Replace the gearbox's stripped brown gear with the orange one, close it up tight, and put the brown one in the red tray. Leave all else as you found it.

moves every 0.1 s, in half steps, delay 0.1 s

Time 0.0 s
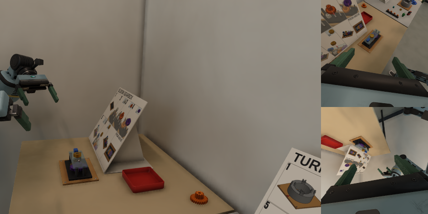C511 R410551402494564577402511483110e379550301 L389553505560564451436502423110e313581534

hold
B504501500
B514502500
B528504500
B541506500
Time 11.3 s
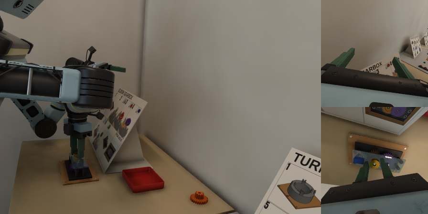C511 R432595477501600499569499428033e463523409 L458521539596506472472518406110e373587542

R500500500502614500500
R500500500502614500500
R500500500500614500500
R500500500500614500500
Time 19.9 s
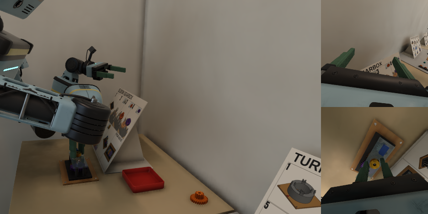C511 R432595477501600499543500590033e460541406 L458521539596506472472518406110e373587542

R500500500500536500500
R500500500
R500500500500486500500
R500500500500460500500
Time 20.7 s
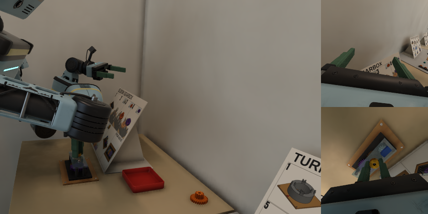C511 R432595477501600499507501600025e460540406 L458521539596506472472518406110e373587543

R498500500498386500500
R498500498498388500500e507472505
R498500498500386500500
R500500498500386500500
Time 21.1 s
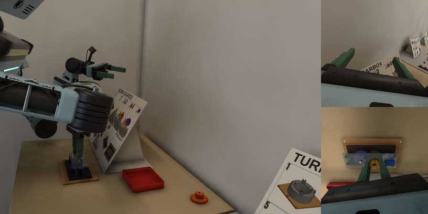C511 R432595478501600499430501571025e462535406 L458521539596506472472518406110e374587543

R500500498500386500500
R500500498500386500500
R500500498498386500500
R500500498498386498500
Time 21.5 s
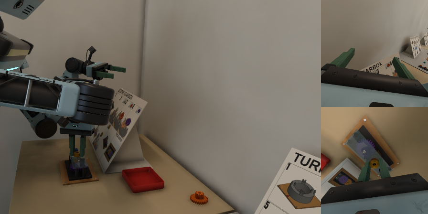C511 R432595478501600499400500494025e462531407 L458521539596506472472518406110e374587543

R500500498500386500500e502476504
R502500498500388500500
R502500498500386498500
R502500498500388498500
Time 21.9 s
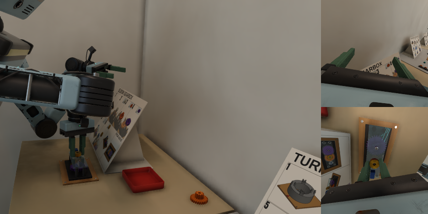C511 R432595477500600499439500421025e463527408 L458521539596506472472518406110e374587543

R502500498498386500500
R502500500498388498500
R502500500500386498500
R502500500500386500500
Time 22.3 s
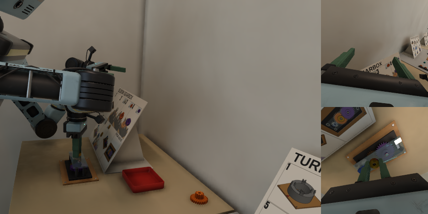C511 R432595477501600499519499402025e463524408 L458521539596506472472518406110e374587543

R502500500500388500500
R502500502500388500500e499482506
R500500502500388500500
R500500502500390500500
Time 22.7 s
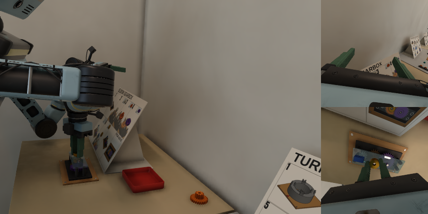C511 R432595477501600499586499449025e463521409 L458521539596506472472518406110e374587543

R500500502500408500500
R500500502500432500500
R500500502500462500500
hold
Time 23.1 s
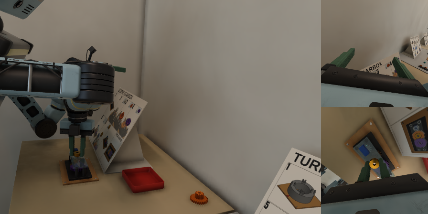C511 R432594477501600499600500507025e463520409 L458521539596506472472518406110e373587543

hold
R498500502500516500510
R498500502500536500508
R498500502500570500500
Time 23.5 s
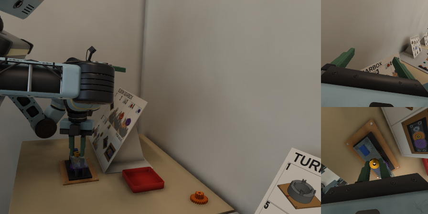C511 R432595477501600499600499498025e463520409 L458521539596506472472518406110e373587543

R500500502500600500500
R500500502500614500500
R500500502500616500500
R500500500500614500500e500504500
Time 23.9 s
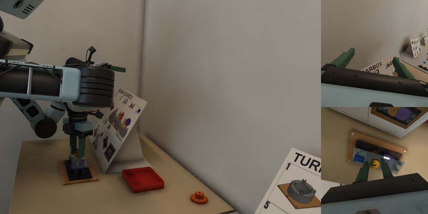C511 R432594477500600499576499435033e463522409 L458521539596506472472518406110e373587543

R500500500500612498500
R500500500500612498500
R500500500500614500500
R500500500502616500500
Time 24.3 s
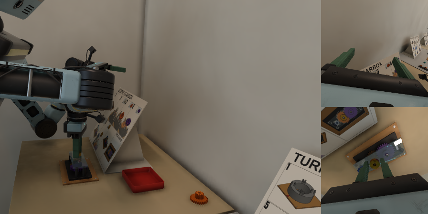C511 R432594477501600498502498400033e463523409 L458521539596506472472518406110e374587543

R500500500502616500500
R500500498500614500500
R500500500500612500500
R500500500500612500500
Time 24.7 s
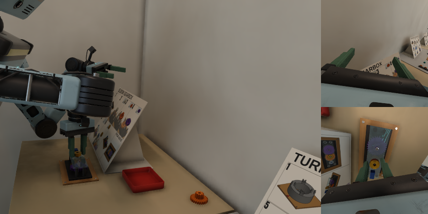C511 R432594477501600499425500434033e463527408 L458521539596506472472518406110e374587543

R500500500500614500500
R500500500502616500500
R500500500500614498500e498512498
R500500500500614500500
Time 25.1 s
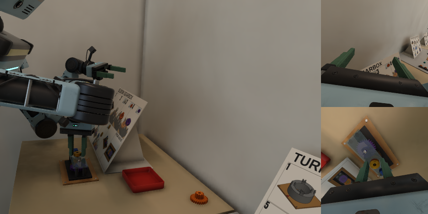C511 R432594477501600499401501512033e462531407 L458521539596506472472518406110e374587543

R500500500500614500500
R500502500500614500500
R500500500500614500500
R500500500500614498500
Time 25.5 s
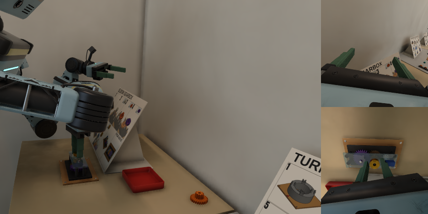C511 R432594477500600499445501583033e462535406 L458521539596506472472518406110e373587542

R500500500500612498500e496516498
R500500500500612500500
R502502500500610500500
R500502500500590500500
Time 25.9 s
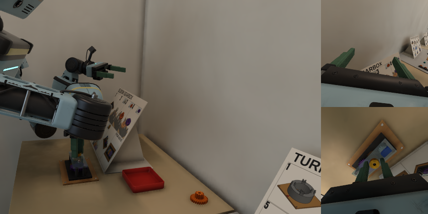C511 R432594477501600499525501597033e461539406 L458521539596506472472518406110e373587542

R500500500500564500488
R500498500500536500500
hold
R500500500500486500500
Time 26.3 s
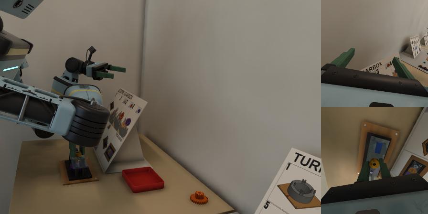C511 R432594477500600499562501578027e460543405 L458521539596506472472518406110e373587542

R500500500500460500500
R500500500500428500493
R500500500500400500504
R500500500500390500500e508470503
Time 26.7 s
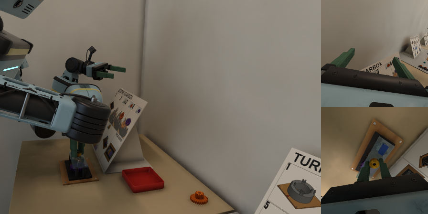C511 R432594477501600499528501596027e460541406 L458521539596506472472518406110e373587542

R498500500500386500500
R498500500500388500500
R498500498500386500500
R498500498500386500500
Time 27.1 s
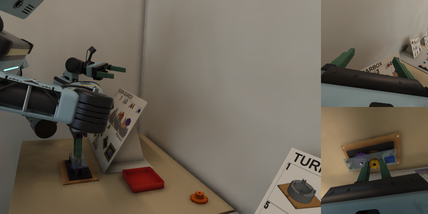C511 R432594477501600499446501584027e462535406 L458521539596506472472518406110e373587542

R500500498498388500500
R500500498498386500500
R500500498498386500500
R500500498500388500500
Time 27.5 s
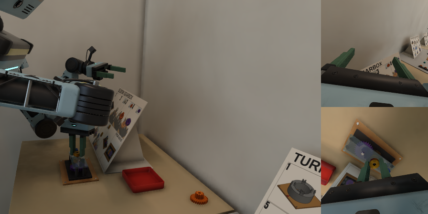C511 R432594478501600499401501515027e462531407 L458521539596506472472518406110e373587542

R500500498500386500500e502476504
R500500498498386500500
R500500498498386500500
R502500498500386498500
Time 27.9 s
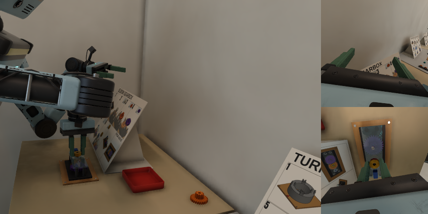C511 R432594477501600499423500436027e463527408 L458521539596506472472518406110e373587542

R502500498500386500500
R502500500498388500500
R502500500498386498500
R502500500500386498500
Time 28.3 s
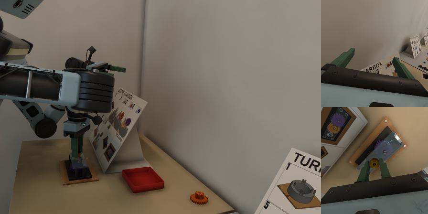C511 R432594477501600499508499400027e463524408 L458521539596506472472518406110e373587542

R502500500500386500500
R502500500500386500500
R502500502500386500500e500482504
R500500502500386500500
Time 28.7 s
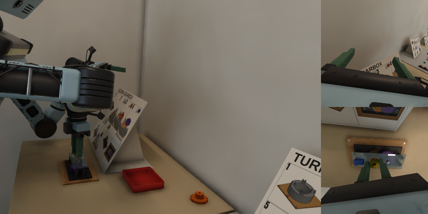C511 R432594477501600499573499432027e463522408 L458521539596506472472518406110e373587542

R500500502500390500500
R500500502500408500500
R500500502500432500500
R500500502500462500500
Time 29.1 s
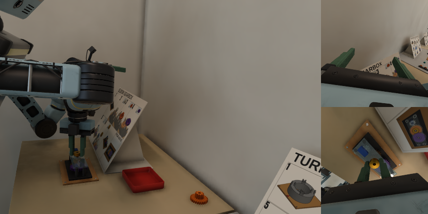C511 R432594477501600499600499499027e463520409 L458521539596506472472518406110e373587542

hold
hold
hold
R498500502500516500510
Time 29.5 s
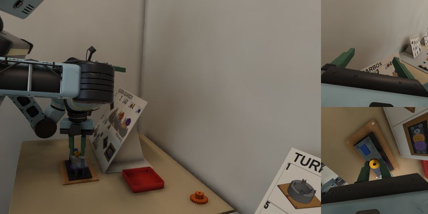C511 R432594477501600499599500510027e463520409 L458521539596506472472518406110e373587543

R498500502500538500506
R500500502500570500500
R500500500500600500500
R500500500500614500500
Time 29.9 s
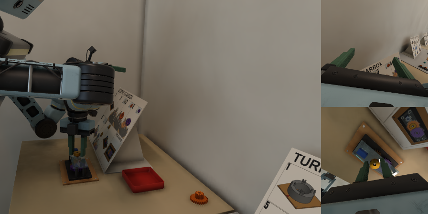C511 R432594477501600499596499472033e463520409 L458521539596506472472518406110e373587543

R500500500500614500500e500502500
R500500500500614498500
R500500500500616498500
R500500500502616500500
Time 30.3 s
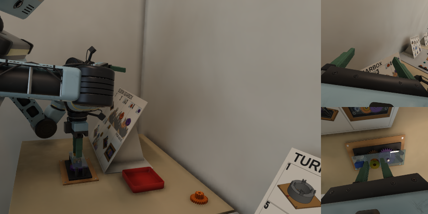C511 R432594477501600499541498409033e463521409 L458521539596506472472518406110e373587543

R502500498502616500500
R500500500500616500500
R498500500500616500500
R500500500500616500500
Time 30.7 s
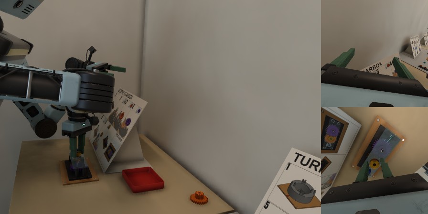C511 R432594477501600499456499410033e463525408 L458521539596506472472518406110e374587543

R500500500502616500500
R500502500500614500500
R500500500500616500500
R500500500500616500500
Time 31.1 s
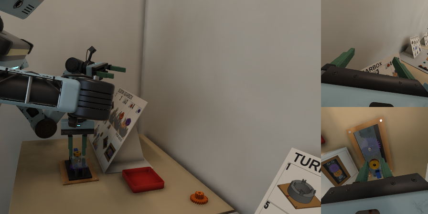C511 R432594477500600499403500474033e463529407 L458521539596506472472518406110e374587543

R500500500500616500500
R500500500500616498500e498512498
R502500500500616498500
R500500500500616500500
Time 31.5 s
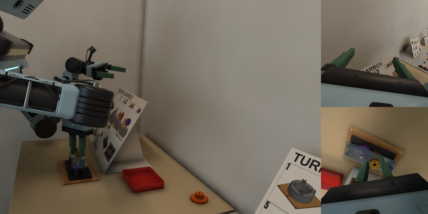C511 R432594477501600499418502557033e462532407 L458521539596506472472518406110e373587543

R500502500500612500500
R500500500500592500500
R500500500500566500488
R500500500500536500500
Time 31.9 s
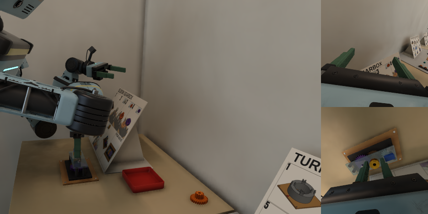C511 R432594477500600499478501598032e461536406 L458521539596506472472518406110e373587542

hold
R500500500500486500500
R500500500500460500494
R500500500500426500500e506480501
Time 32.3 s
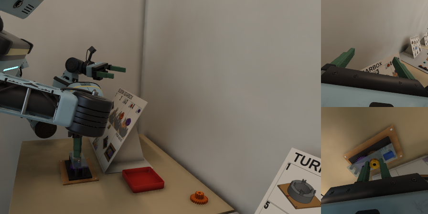C511 R432594477500600499475501597027e461537406 L458521539596506472472518406110e373587542

R500500500500400500500
R500500500500388500500
R500500500500386500500
R500500498500384500500
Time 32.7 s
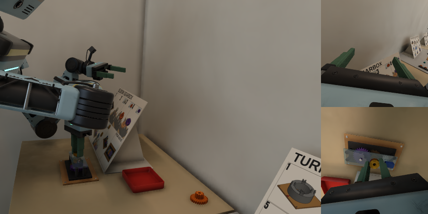C511 R432594477501600499419501559027e462533407 L458521539596506472472518406110e374587543

R500500498500384500500
R500500498500384500500e502476504
R500500500500384500500
R500500500500386500500
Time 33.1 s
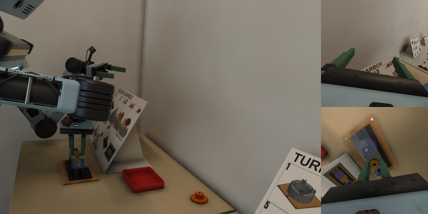C511 R432594477501600499403501477027e463529407 L458521539596506472472518406110e374587543

R500500500500386500500
R500500500498386500500
R500500500498384500500
R500500500500384500500
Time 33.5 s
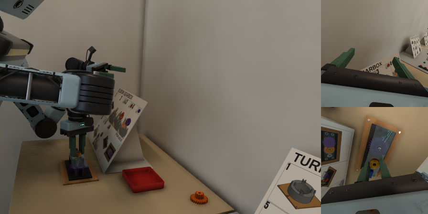C511 R432594477501600499464499407027e463525408 L458521539596506472472518406110e374587543

R500500500500384500500
R500500500500386500500e500482504
R500500500500386500500
R500500500500386500500
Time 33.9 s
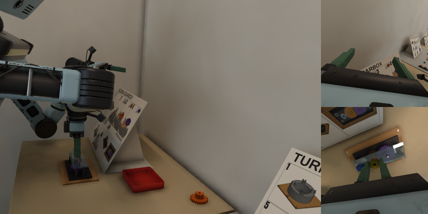C511 R432594477501600499538499407027e463523409 L458521539596506472472518406110e374587543

R500500500500386500500
R500500500500386500500
R500500500500388500500
R500500500500408500500
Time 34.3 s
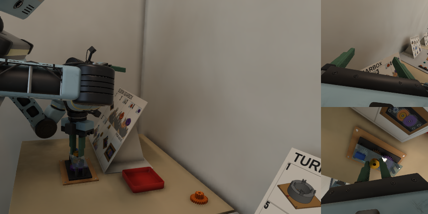C511 R432594477501600499595499467027e463521409 L458521539596506472472518406110e374587543

R500500500500430500500
R500500502500462500500
hold
hold
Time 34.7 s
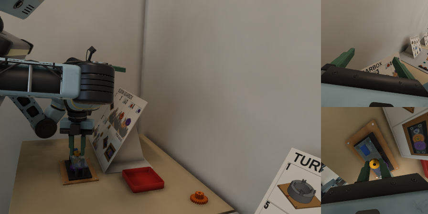C511 R432594477501600499599499510027e463520409 L458521539596506472472518406110e374587543

hold
R500496500
R500494500
hold
hold
